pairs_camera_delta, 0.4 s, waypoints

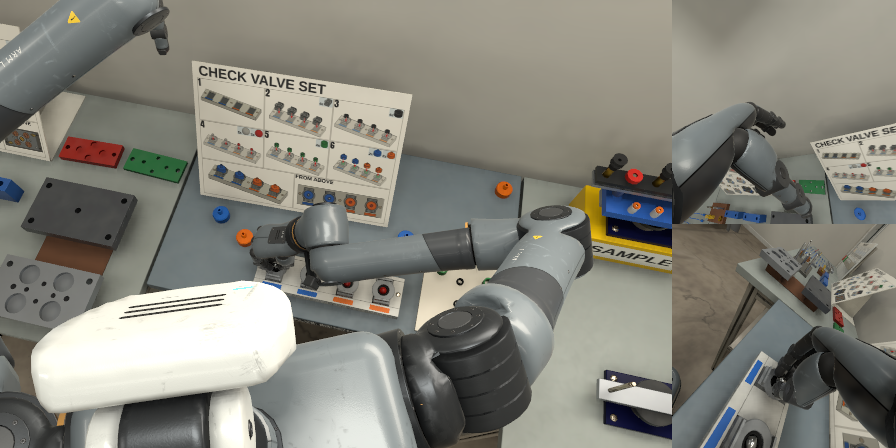R -121 80 1045, 0 42 91, -98 -20 10, 7, tips 17 34 123, 25 58 125, 6 57 124, -13 41 62. L -243 -290 714, 0 42 91, 21 89 -41, 96, tips 17 13 122, 29 -106 123, 6 -107 125, -18 -107 121. Camera 1032, 0 -42 -91

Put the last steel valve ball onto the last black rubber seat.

R: position x=+1 y=-2 z=-4 grip=+5 thumb thumb_x=+0 thumb_y=-3 thumb_z=+0 index index_x=+0 index_y=+3 index_z=+0 middle middle_x=+0 middle_y=+3 middle_z=+0 ring ring_x=+0 ring_y=+0 ring_z=+0 | L: position x=+0 y=+0 z=+0 rotation rx=+0.0 ry=+0.1 rz=+0.2
